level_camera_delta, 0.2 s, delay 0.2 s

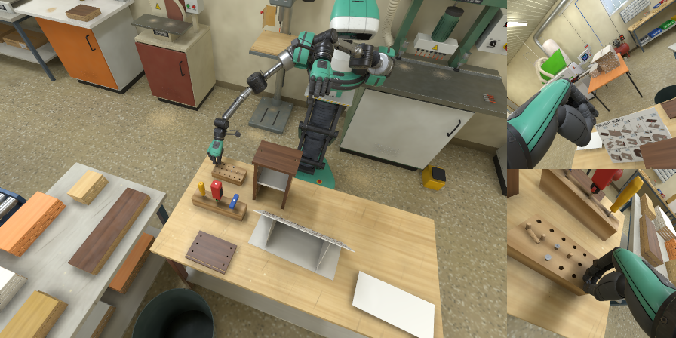R -163 1147 916, 0 100 0, -33 0 -94, 1, tips 15 38 125, 24 54 126, 6 55 125, -10 40 63, -21 39 57. L 215 563 726, -10 90 -42, 15 43 89, 0, tips 21 -44 80, 17 -47 124, 6 -44 75, -10 -40 66, -22 -39 60. Base. Camera 1209, 2 80 60, 100 -3 0

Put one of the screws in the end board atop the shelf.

R500497500500500500499t501507498i499497499m500498499r500501498l499501498 L500500499500500500500t501499500i500499501m500500500r500500500l500500500 B500500500
